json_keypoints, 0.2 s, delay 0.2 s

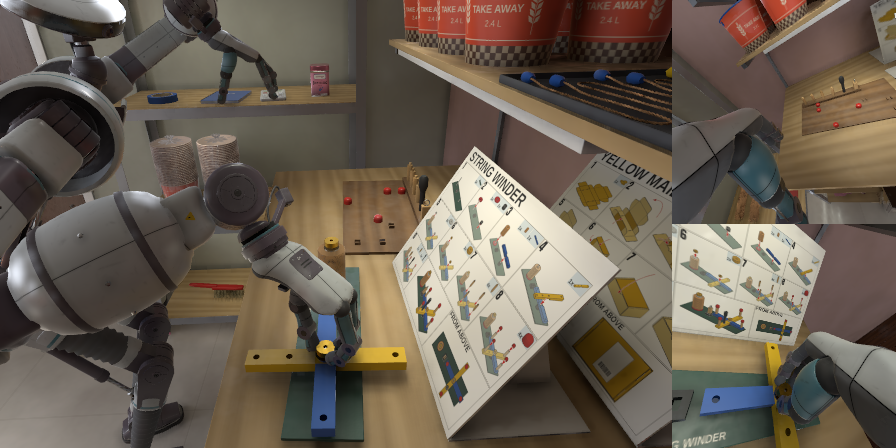R 426 -714 967, 1 0 -100, 56 -83 0, 15, tips 16 41 152, 34 73 154, 9 78 155. L 509 16 1203, 0 0 -100, -100 0 0, 119, tips 21 14 152, 30 -130 154, 6 -130 154. Camera 270 -1134 1406, 35 81 -47, 91 -41 -2
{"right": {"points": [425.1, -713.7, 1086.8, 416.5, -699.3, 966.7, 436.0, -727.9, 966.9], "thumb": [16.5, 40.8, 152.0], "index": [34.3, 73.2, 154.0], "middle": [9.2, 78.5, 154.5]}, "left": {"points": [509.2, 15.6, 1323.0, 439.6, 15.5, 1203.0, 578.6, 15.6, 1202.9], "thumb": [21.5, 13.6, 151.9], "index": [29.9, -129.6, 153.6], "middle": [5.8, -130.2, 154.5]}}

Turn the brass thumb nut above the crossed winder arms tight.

{"right": {"points": [424.4, -713.9, 1087.8, 422.3, -704.4, 967.7, 430.3, -723.2, 967.8], "thumb": [26.9, 65.2, 143.5], "index": [31.5, 62.1, 150.1], "middle": [8.6, 64.5, 148.6]}, "left": {"points": [508.5, 15.1, 1323.2, 439.0, 15.0, 1203.2, 578.0, 15.1, 1203.1]}}
